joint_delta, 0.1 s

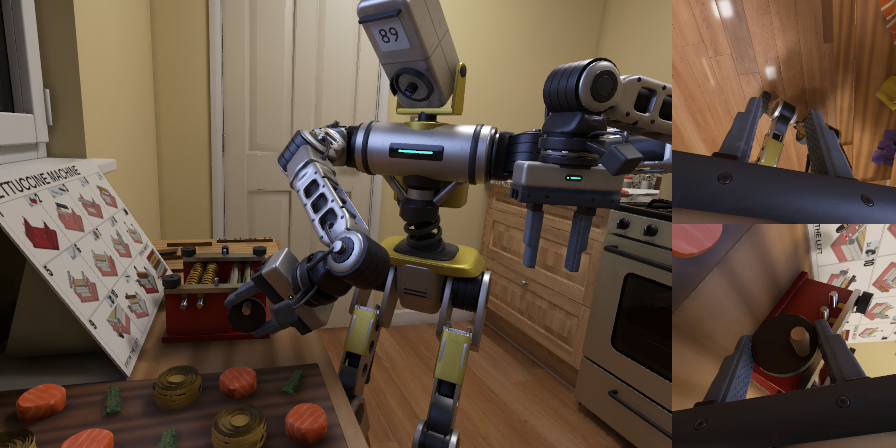R joints 89 -14 -126 41 82 -110 -152, 525 -117 72, 0 -83 -56, 38 -52 77, 54. L joints 106 62 -91 111 -78 99 -112, 401 270 198, 0 0 -100, 31 -95 0, 40. Torso joints 338. Base. Camera 969 240 341, -88 -43 -22, -45 89 5

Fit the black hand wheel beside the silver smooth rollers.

R501506499515500497508490 B500500500
